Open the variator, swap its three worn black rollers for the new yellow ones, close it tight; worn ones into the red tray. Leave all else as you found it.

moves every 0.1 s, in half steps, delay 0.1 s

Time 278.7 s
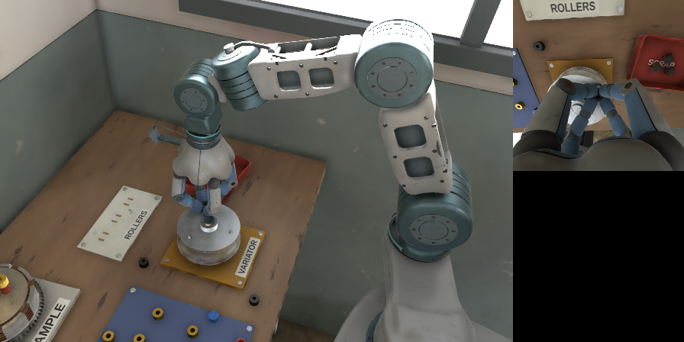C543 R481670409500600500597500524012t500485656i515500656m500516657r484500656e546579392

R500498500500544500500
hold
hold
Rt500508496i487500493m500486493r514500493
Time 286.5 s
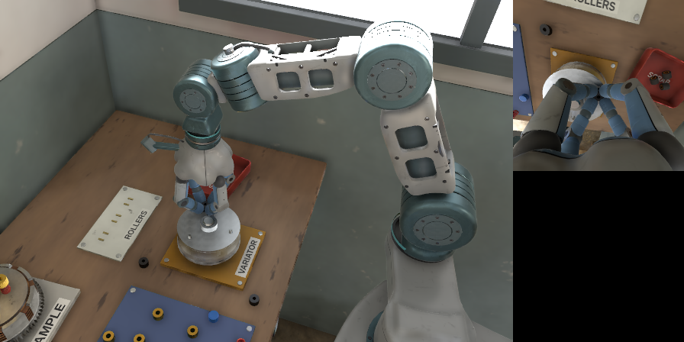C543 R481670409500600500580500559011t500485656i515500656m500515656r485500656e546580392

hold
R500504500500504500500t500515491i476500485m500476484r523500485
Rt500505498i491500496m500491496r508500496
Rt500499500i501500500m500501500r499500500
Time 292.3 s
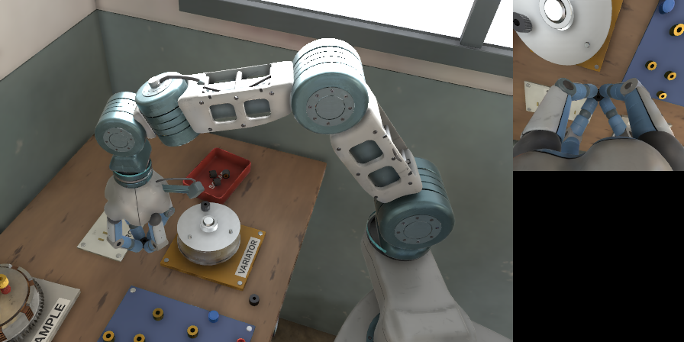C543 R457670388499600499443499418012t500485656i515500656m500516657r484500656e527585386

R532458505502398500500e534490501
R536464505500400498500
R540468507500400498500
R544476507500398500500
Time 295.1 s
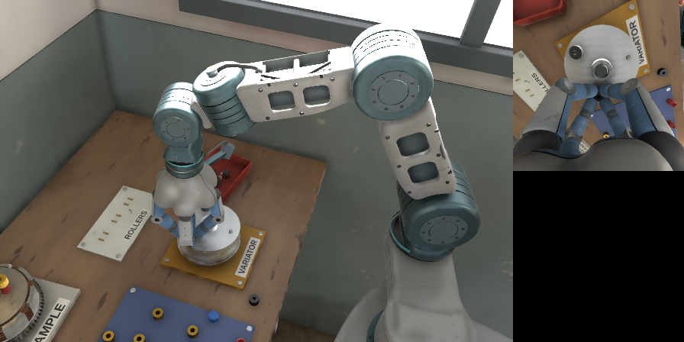C543 R476669391500600500495500400012t500484656i515500656m500515656r484500656e543580386

R500504500498614500500
R500502500500614500500e498504500
R500502500500614500500
R500502500500616500500
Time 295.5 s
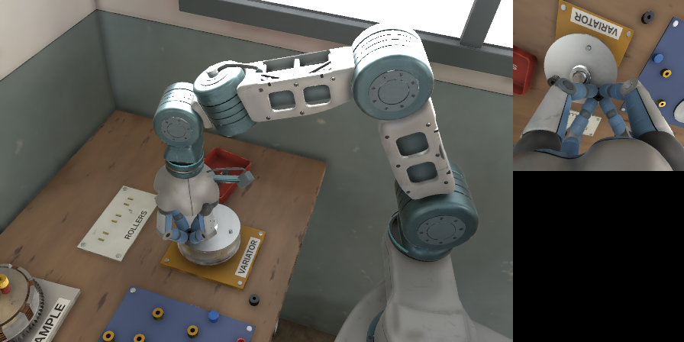C543 R476670391500600500424500435012t500484656i515500656m500515656r484500656e543580386

R500502500498616500500
R500502500498616500500e502508500
R500502500500614500500
R500502500500614500500
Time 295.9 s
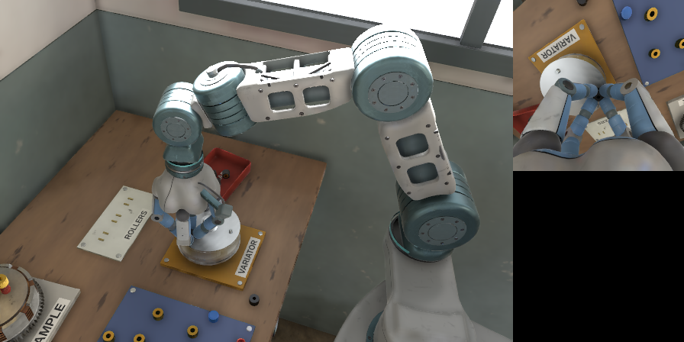C543 R476669391500600500401500512012t500484656i515500656m500516656r484500656e544580386

R500502500498614500500
R500502500498616500500t500511494i480499488m500480488r520499488
R500502500500616500500i480499488r520499488
R500502500500614500500i480499488r520499488
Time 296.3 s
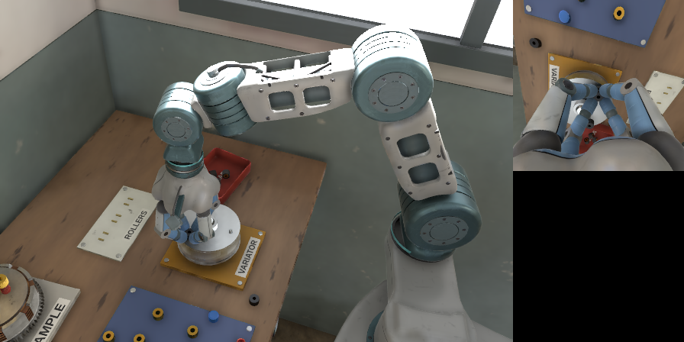C543 R476670391500600500442500581012t500484656i515500656m500515656r484500656e544580386

R500502500500614500500i480499488r520499488
R500502500500614500500i480499488r520499488e498504500
R500502500500614500500i480499488r520499488
R500502500500614500500i480499488r520499488
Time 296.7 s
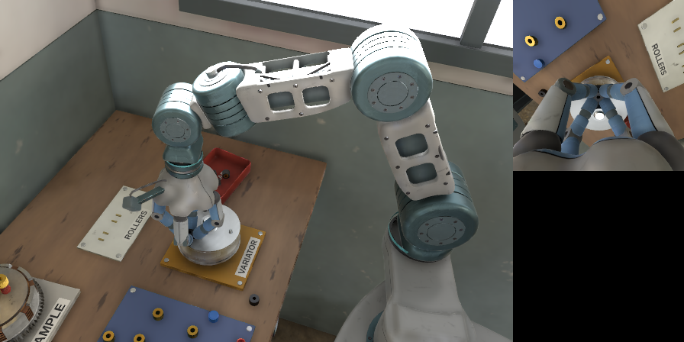C543 R476670391500600500519500598012t500484656i515500656m500515656r484500656e543580386

R500502500500614500500i480498488r520498488
R500502500500614500500t500511495i480498489r520498489e504506498
R500502500500614500500i480498489r520498489
R500502500500608502500i480498489r520498489
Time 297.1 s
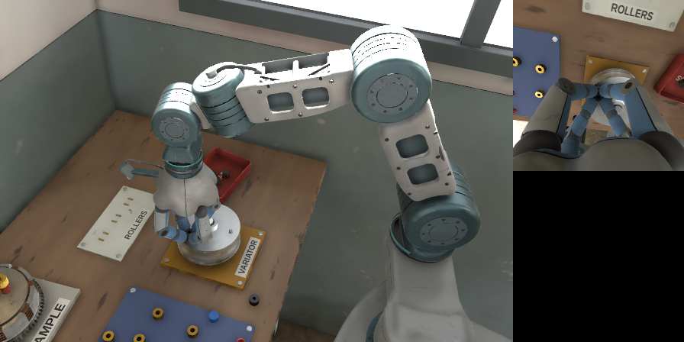C543 R476670391500600500590500544012t500484656i516500656m500515656r485500656e543581386

R500502500500570500500i480498488r520498488
Ri480498488r520498488
R500502500500504500500i480498488r520498488
Ri480498488r520498488
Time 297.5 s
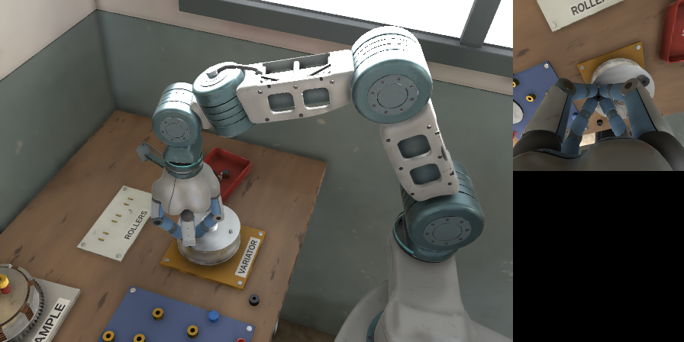C543 R476670391500600500599500514012t500484656i515500656m500515656r484500656e544581386

Ri480498488r520498488
Rt500506497i490499495m500490495r510499495
R500500500500496500500t500501500i500500501m500501500r500500501
Rt500498500i502500500m500502500r498500500
R500498500500496500500t500497500i502500500m500502500r497500500
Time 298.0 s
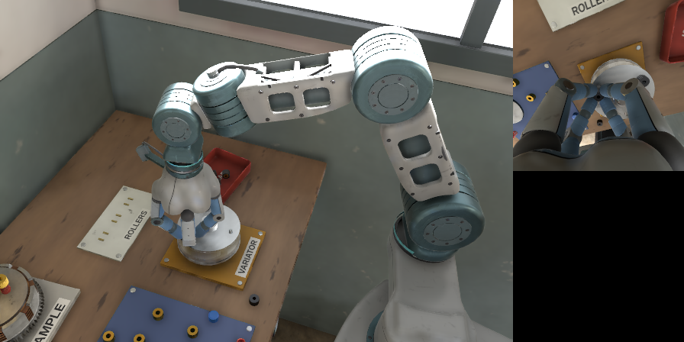C543 R476669391500600500599500515015t500483657i517500657m500517657r483500657e544581386

R500498500500472500500
R500496500500432500500
R500494500500402500500
R500496500500390500500
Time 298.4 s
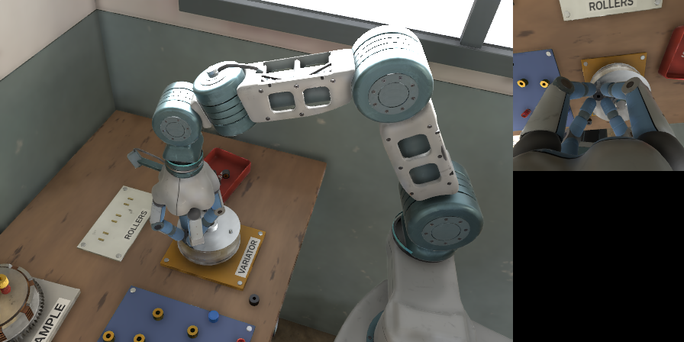C543 R476669391500600500585500553018t500481657i518500657m500518657r481500657e544580386

R500498500500390500500t500499500i501500500m500501500
R500500500500390500500i502500500m500502500r499500500e498506500
R500500500500390500500
R500500500500390500500t500499501m500502501r498500501
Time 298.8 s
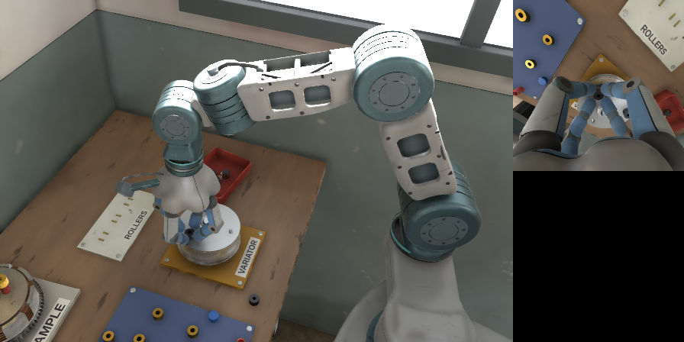C543 R476669391500600500531500595020t500480657i519500657m500519657r481500657e544580386

R500500500500390500500t500499501i501500501
R500500500500390500500
R500500500500392500500
R498500500500390500500i501500500
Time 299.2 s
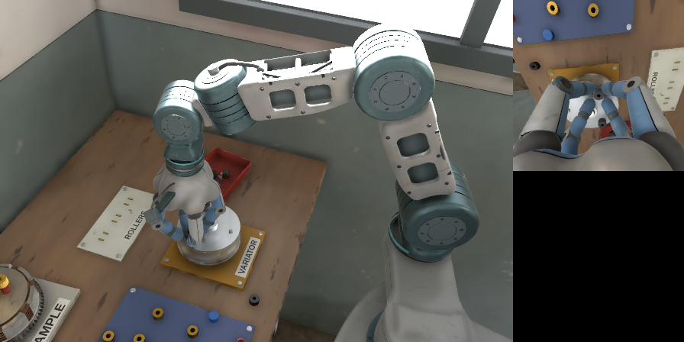C543 R476669391500600500454500589023t500479657i521500658m500521658r479500657e544580386

R500500500500390500500e498504500
R500500500500390500500
R502498500502390500500
R500500500502390500500
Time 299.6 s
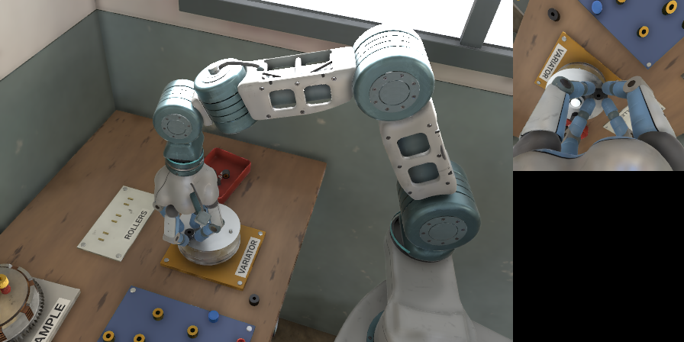C543 R476669391500600500402500520023t500479657i521500658m500521658r479500658e544580386

R500500500500392500500
R500500500500392500500
R500500500500390500500e498504500
R500500500502390500500
